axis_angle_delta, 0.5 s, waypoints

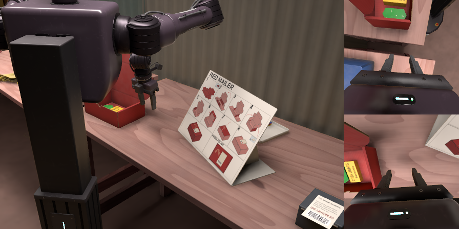R 374 -170 126, 15 -9 -98, -56 -83 -1, 57. L 599 261 151, -19 -28 -94, -83 56 0, 44. Base. Camera -887 -420 724, 89 10 -45, 12 -99 1

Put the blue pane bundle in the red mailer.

right position: 6.0 -9.8 0.4; rotation: -0.14 0.11 -0.98 1.7
left position: 0.0 -0.1 0.0; rotation: 0.96 -0.22 -0.15 0.1
base: 0.0 0.0 0.0
